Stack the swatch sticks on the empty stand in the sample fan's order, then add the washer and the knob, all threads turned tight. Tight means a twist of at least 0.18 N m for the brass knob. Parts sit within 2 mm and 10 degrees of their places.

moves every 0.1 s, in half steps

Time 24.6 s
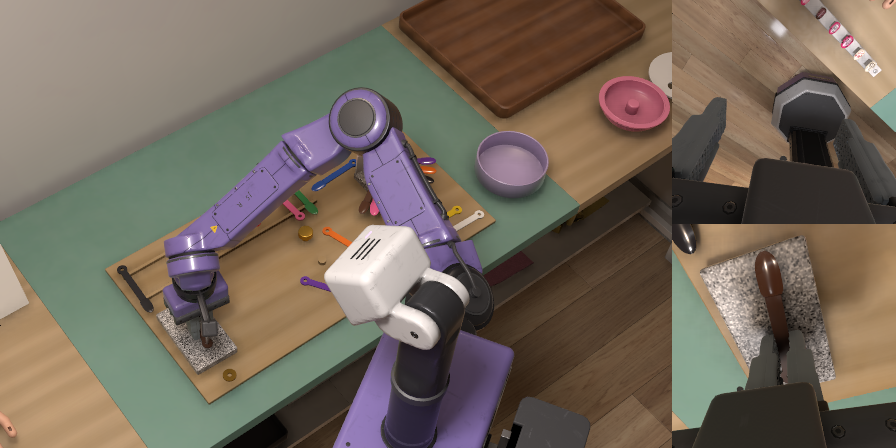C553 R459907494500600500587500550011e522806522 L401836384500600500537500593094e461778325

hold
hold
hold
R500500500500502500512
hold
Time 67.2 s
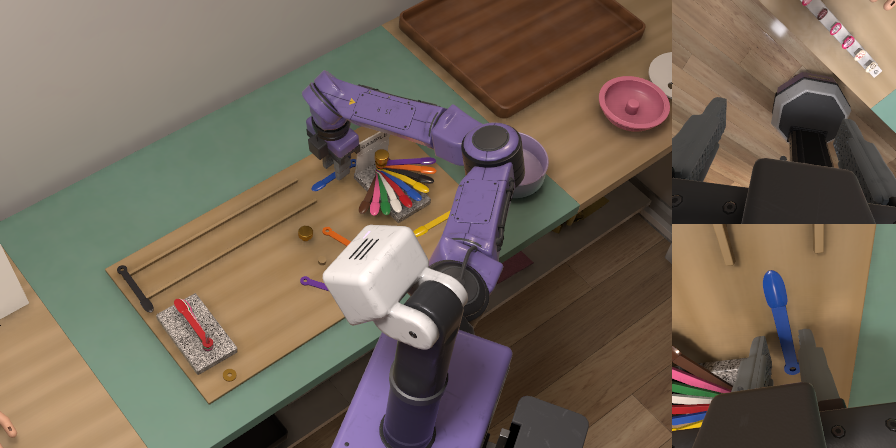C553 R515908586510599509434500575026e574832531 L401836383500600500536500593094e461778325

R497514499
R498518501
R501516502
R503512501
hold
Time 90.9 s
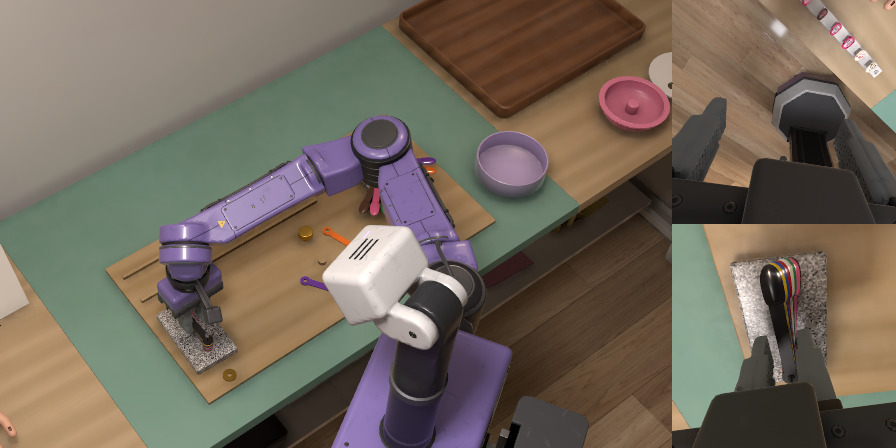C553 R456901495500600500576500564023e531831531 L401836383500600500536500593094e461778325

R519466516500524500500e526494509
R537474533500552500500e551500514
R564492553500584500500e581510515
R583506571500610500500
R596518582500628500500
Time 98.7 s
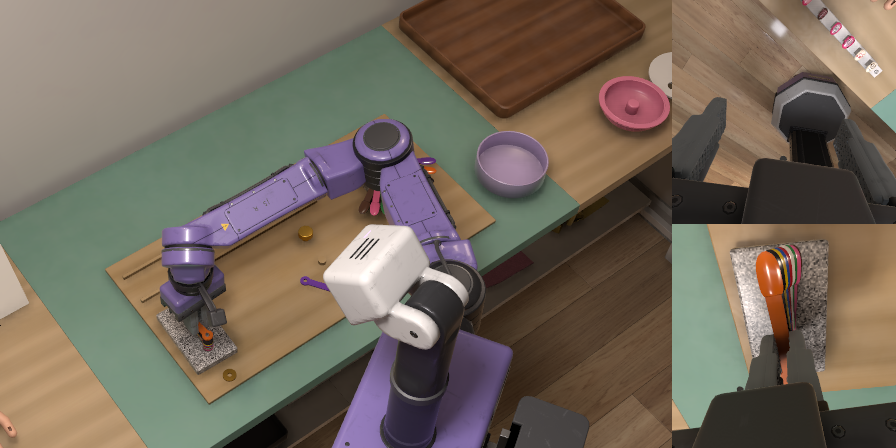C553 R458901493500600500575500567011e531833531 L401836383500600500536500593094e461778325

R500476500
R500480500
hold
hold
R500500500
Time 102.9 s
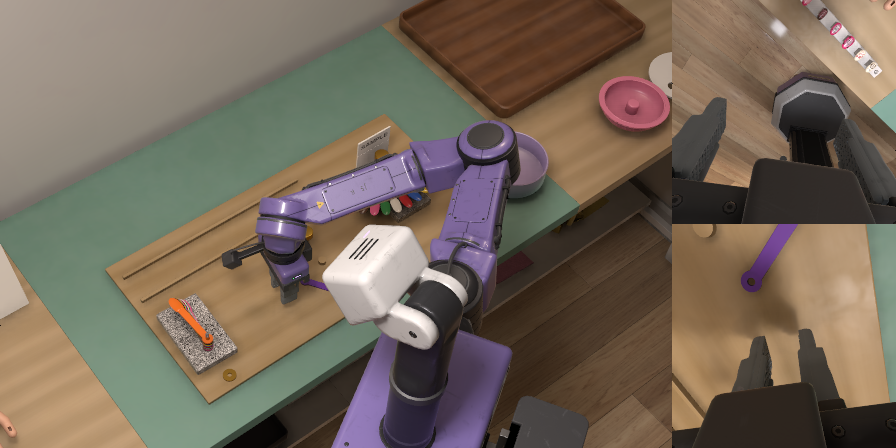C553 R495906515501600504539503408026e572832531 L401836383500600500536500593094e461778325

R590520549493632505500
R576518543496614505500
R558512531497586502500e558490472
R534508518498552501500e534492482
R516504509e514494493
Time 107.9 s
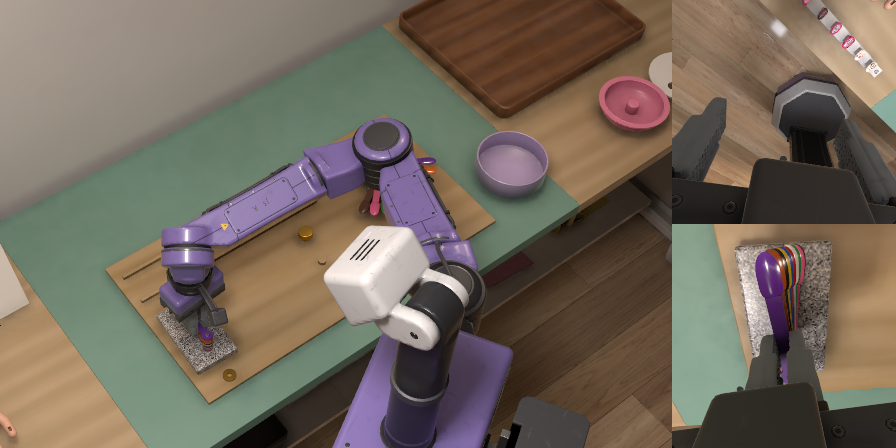C553 R457901493500600500572500569011e531832531 L401836383500600500536500593094e461778325

R501502502
R501496502
R501500502
R500506500
R500508500
hold
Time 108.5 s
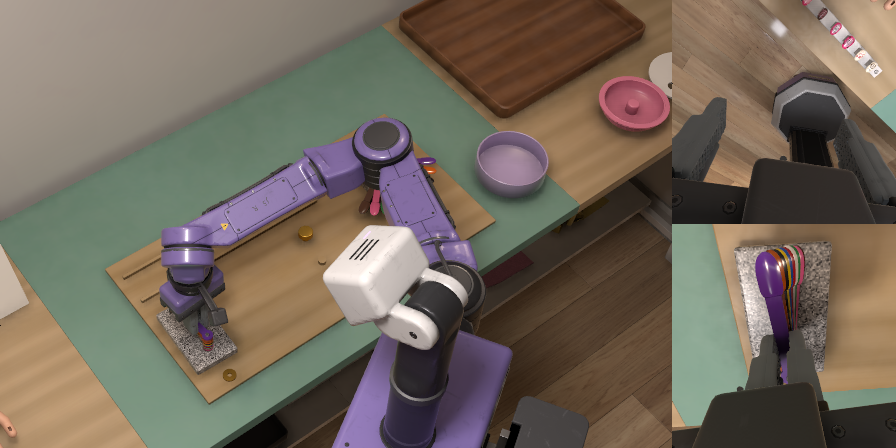C553 R457901493500600500572500569011e531832531 L401836383500600500536500593094e461778325

hold
hold
R500500500
R500492500
R500482500
R500476500
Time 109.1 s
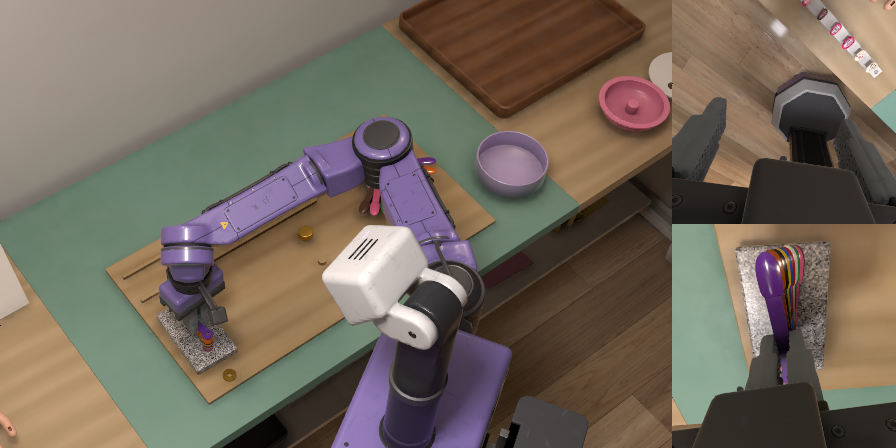C553 R457899493500600500572500569011e531832531 L400836383500600500536500593094e461778325

hold
R502492499
hold
hold
R500500500502502503500
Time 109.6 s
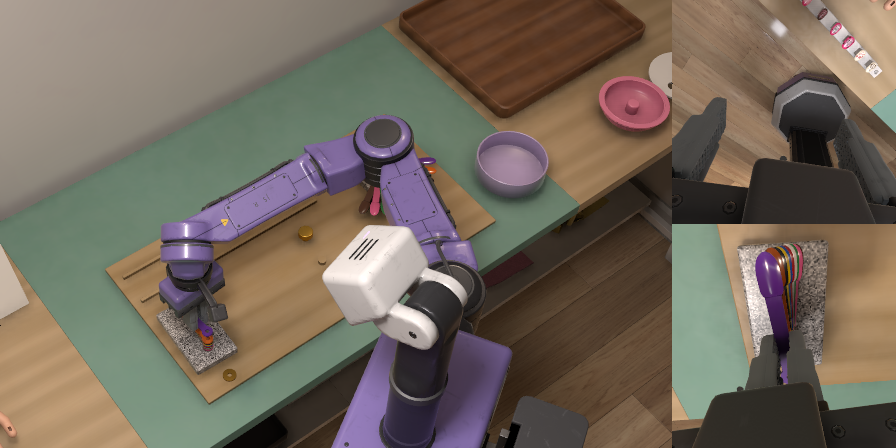C553 R458898493500600500572500569011e531831531 L401836383500600500536500593094e461778325

R500504500503502505500
R500516500
R500528500
R500526500
hold
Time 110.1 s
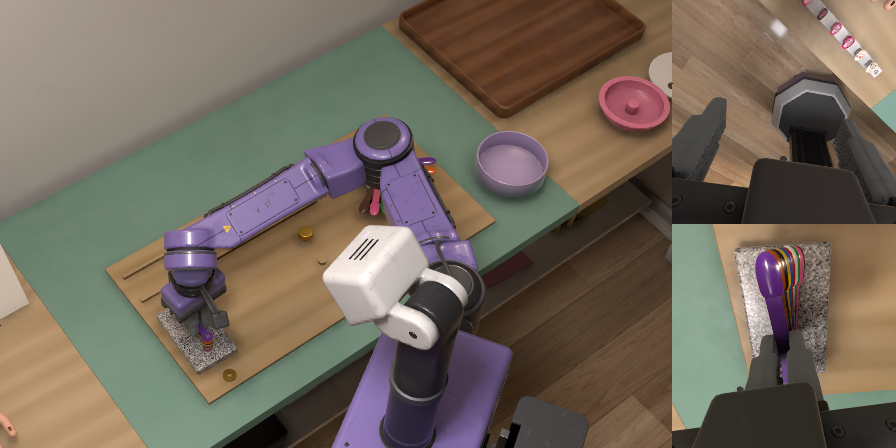C553 R458901493498600502573500568011e532832531 L401836383500600500536500593094e461778325

hold
hold
hold
R500500500500500500512
hold
hold
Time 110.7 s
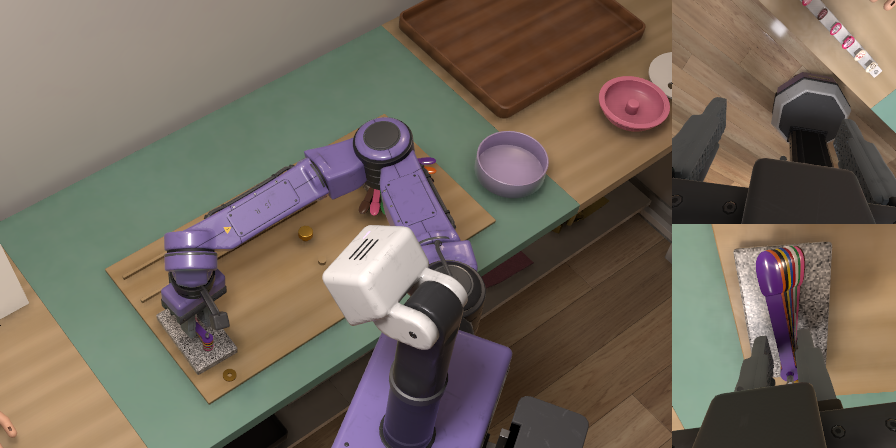C553 R458902493498600502573500568023e532832531 L401836383500600500536500593094e461778325

hold
R500496500
R500490500
R504490495500500500503
R511496488500502500500
R527508472499506498505
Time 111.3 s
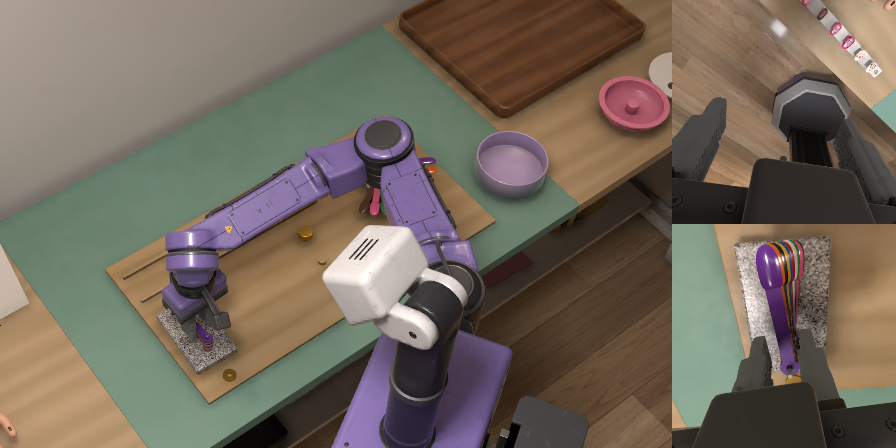C553 R458900492498600502574500568031e532832531 L401836383500600500536500593094e461778325

R544520450499512498500e512516504
R557530434499516498506e512522504
R562532428498518497500e508526502
R553530439496514498500e504520499
R536528458497510499500
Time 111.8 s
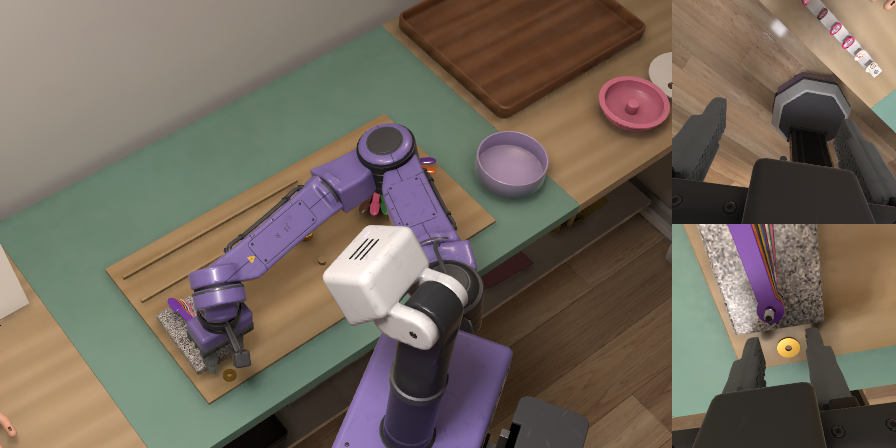C553 R469906480499600501580500560037e534836531 L401836383500600500536500593094e461778325

R520524479
hold
R503506498
hold
hold
R500512500
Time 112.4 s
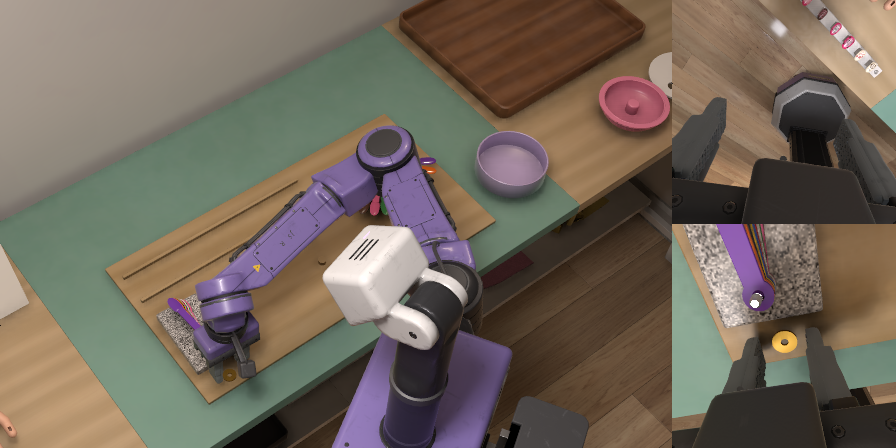C553 R472909477499600500581501558037e534837531 L401836383500600500536500593094e461778325

R502522499
R502524499
R499516498
hold
R500502500
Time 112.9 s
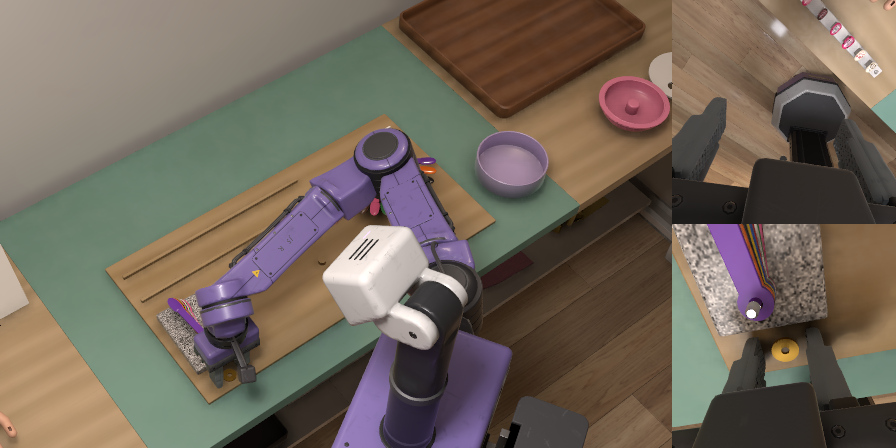C553 R472913477499600500581500558037e533838531 L401836383500600500536500593094e461778325

hold
R500500500499500498463
hold
hold
hold
R500490500
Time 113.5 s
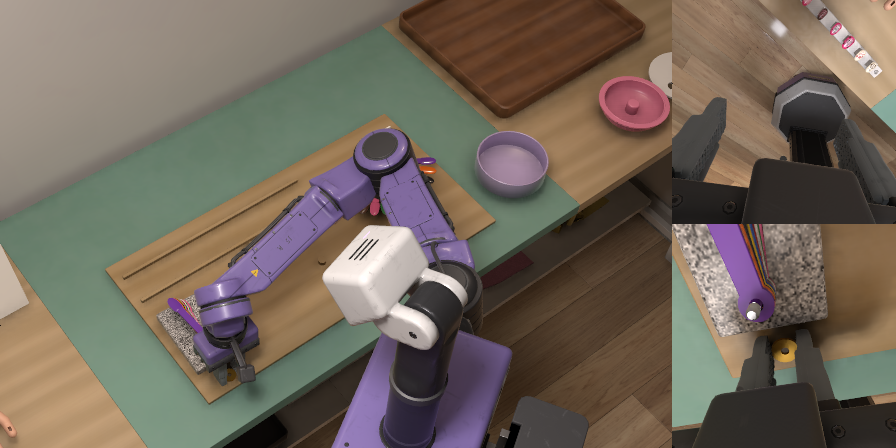C553 R472913477500600500581500558022e533838531 L401836383500600500536500593094e461778325

R500474500
R498446504
R492418510500496500500
R476414529500490500500
R456430552502482499500
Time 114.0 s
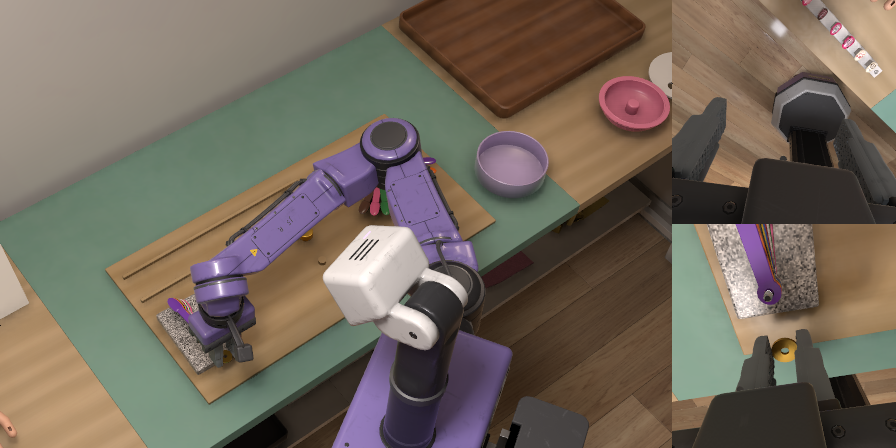C553 R469899480500600499579501561022e534833532 L401836383500600500536500593094e461778325

R448462562502480499500
R458490551500484500500e493496497
R476506531500490500500e496506498
R489508512
hold
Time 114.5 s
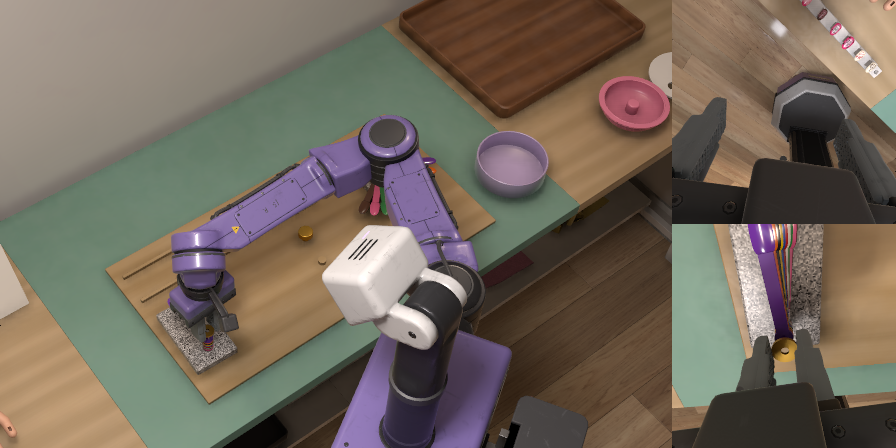C553 R462897488500600500573500568022e533831532 L401836383500600500536500593094e461778325

hold
R500500500
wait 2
R502502499
R502510499
R502524499
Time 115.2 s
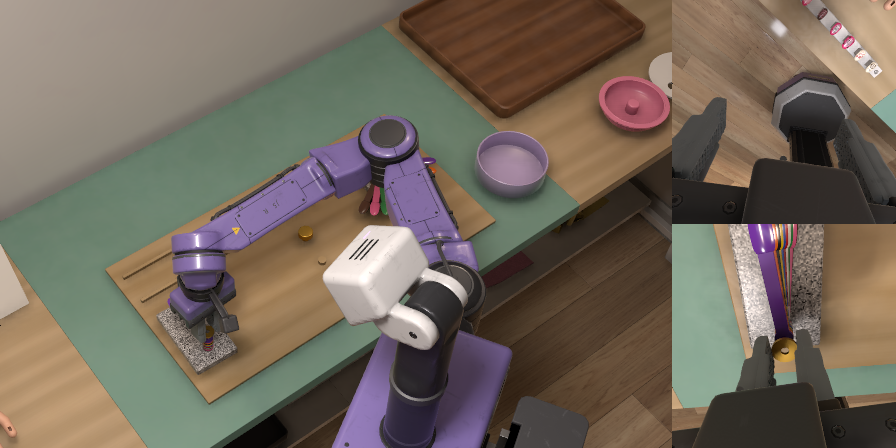C553 R462898488500600500573500568022e533832532 L401836383500600500536500593094e461778325

R500526500
R500520500
hold
hold
hold
hold
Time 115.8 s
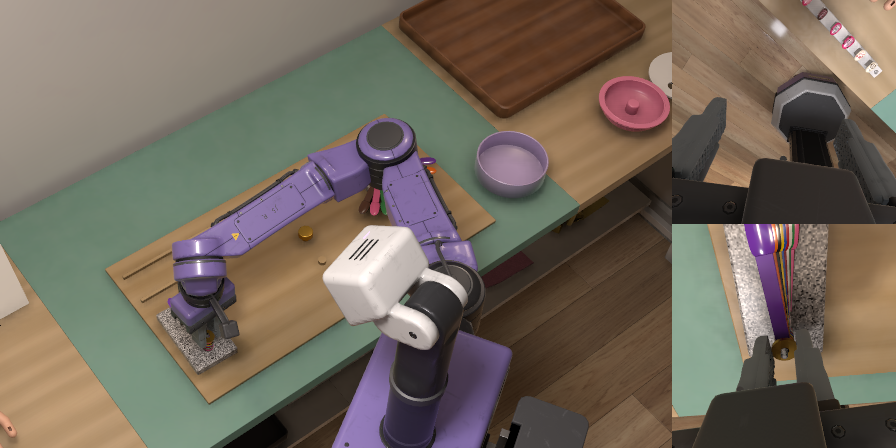C553 R462901488500600500573500568021e533833531 L401836383500600500536500593094e461778325

hold
R500500500500500500513
hold
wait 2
R500498500
R500492500
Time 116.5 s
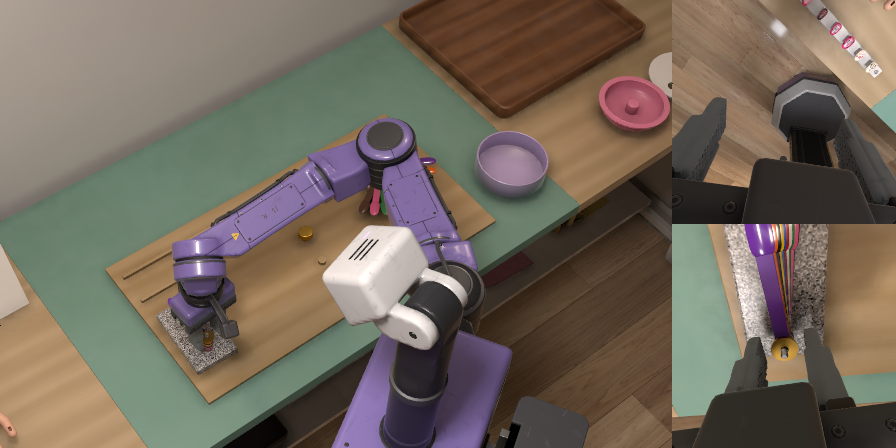C553 R462901488500600500573500568034e533833531 L401836383500600500536500593094e461778325

R500484500
R501474502500506500500
R505468507500518500500
R511468516500546500500
R519476528500576500500
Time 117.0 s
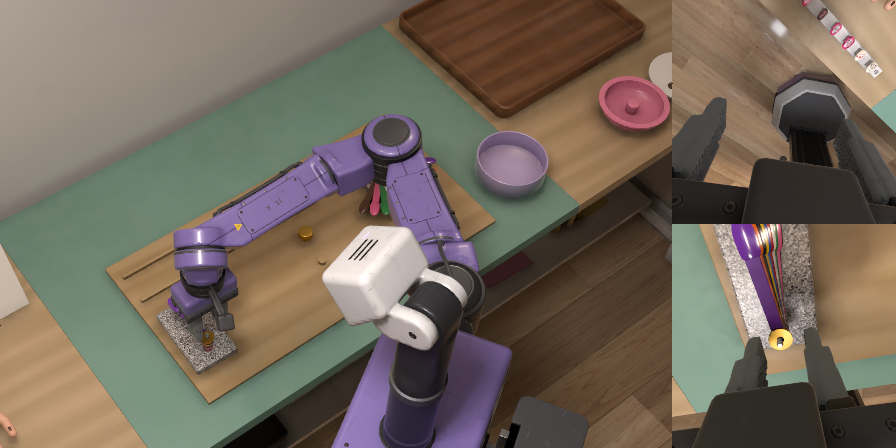C553 R463895490500600500583500555034e535831532 L401836383500600500536500593094e461778325

R526490538500606500500
R531500544500624500500e552512508
R533508548500634500500e553518507
R533510550500638500500
R533510550500638500500
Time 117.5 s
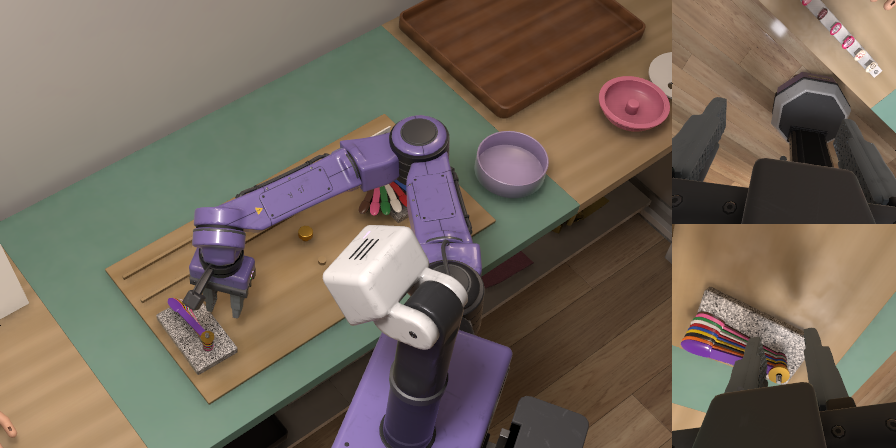C553 R470896500500600500593500464034e545833534 L401836383500600500536500593094e461778325

R533510550500638500503
R533510548500638500500
R533510548500638500500
R533510548500638500500
R533510550502638499500
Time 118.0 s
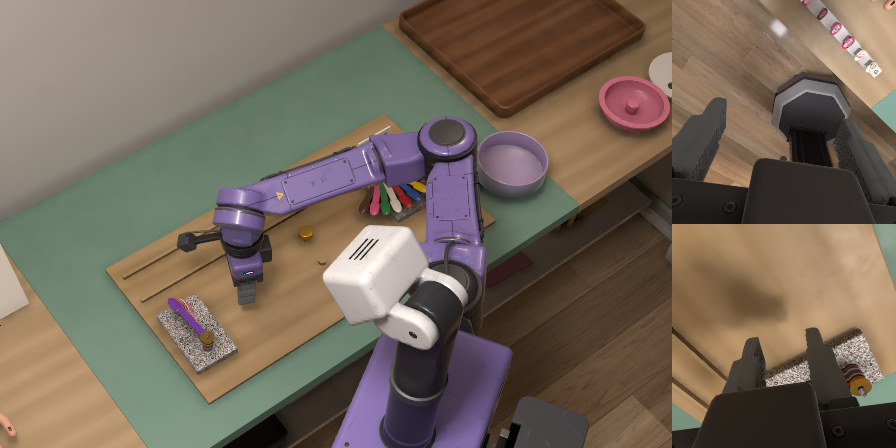C553 R477898510500600500516500401037e556833534 L401836383500600500536500593094e461778325

R533510550502638499500
R533510550500638500500
R533510548500638500500
R533510548500638500503
R533510548500638500500
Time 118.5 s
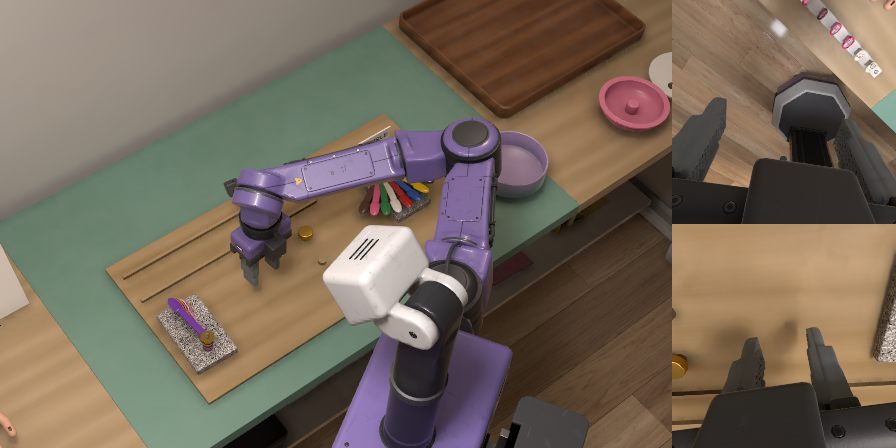C553 R483900520500600500430500429038e566832533 L401836383500600500536500593094e461778325

R533510550500638500500
R533510550500638500500
R533510550500638500500
R531510549500638500500
R531510549500638500500
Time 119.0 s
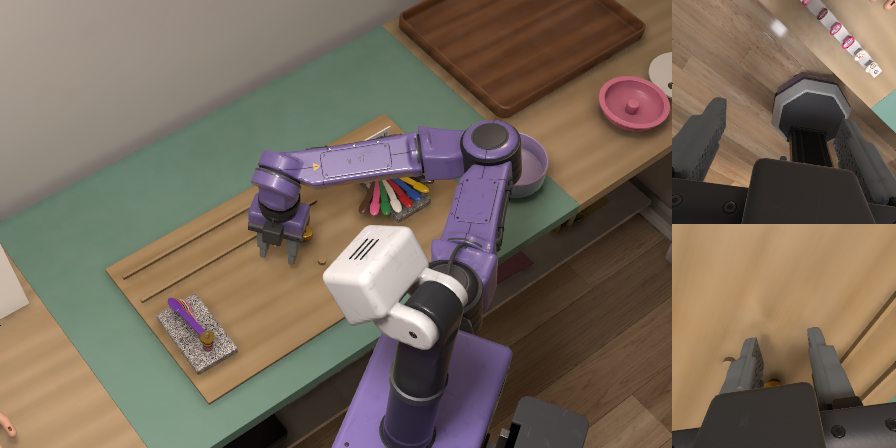C553 R491902532500600500407500535040e573831531 L401836383500600500536500593094e461778325

R533510548500638500500
R533510550500638500500e524492493
R534510549500638500500e522490492
R533510548499638498500e519490492 Le499496498
R532510546500632500500e518496495
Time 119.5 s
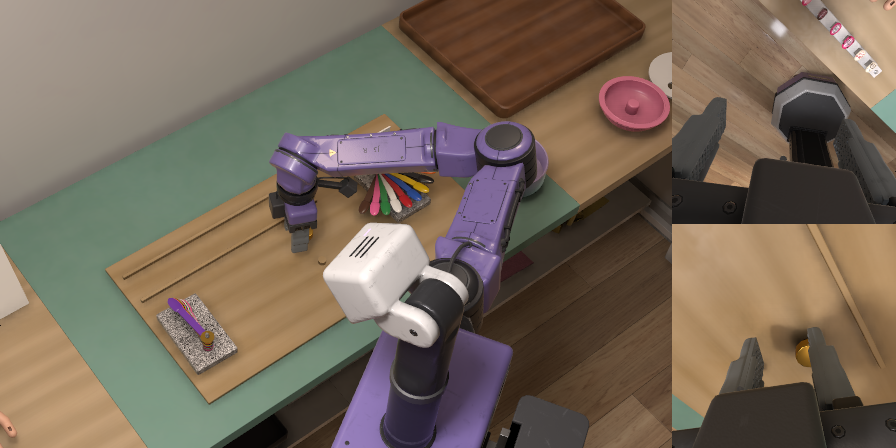C553 R498905543500600500484500599040e578830529 L401836383500600500536500593094e461777325

R528508544500622500500e517498496
R522506536500596500500e511500495
R514502524500566500500e506500498
R508502512500536500500e505500497
Re502500499
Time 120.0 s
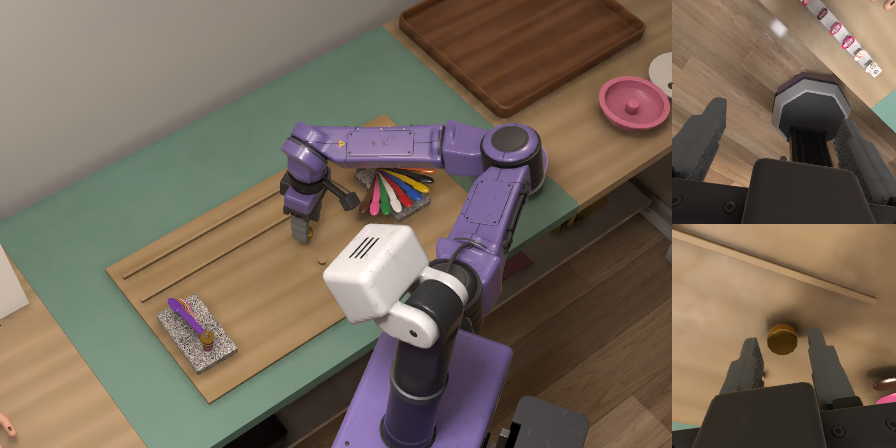C553 R502906549500600500540500592040e581830528 L401836383500600500536500593094e461778325

hold
hold
R499506498500484500500
R499512496500472500500
R499522496500470500500
